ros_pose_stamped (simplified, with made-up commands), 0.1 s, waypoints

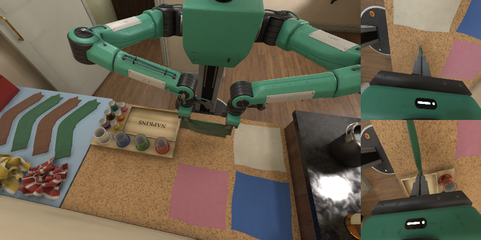R 462 -87 164, 0 1 -100, 100 -4 0, 2. L 469 100 164, 0 0 -100, 100 -4 0, 2. Base. Camera 872 -23 817, -51 -12 -85, -18 98 -3
right_pose: {position: {x: 0.4616, y: -0.0873, z: 0.1644}, orientation: {x: -0.722, y: -0.692, z: -0.002, w: 0.003}}
right_gripper: {position: 0.0019}
left_pose: {position: {x: 0.4694, y: 0.0999, z: 0.1635}, orientation: {x: -0.722, y: -0.692, z: 0.000, w: 0.001}}
left_gripper: {position: 0.0019}
base: {forward: 0.0000, left: 0.0000, turn_left: 0.000}

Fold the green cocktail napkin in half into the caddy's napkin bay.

right_pose: {position: {x: 0.4697, y: -0.1298, z: 0.1708}, orientation: {x: -0.722, y: -0.692, z: -0.001, w: 0.000}}
right_gripper: {position: 0.0000}
left_pose: {position: {x: 0.4677, y: 0.0558, z: 0.1694}, orientation: {x: -0.722, y: -0.692, z: 0.000, w: 0.001}}
base: {forward: -0.0005, left: -0.0006, turn_left: 0.000}
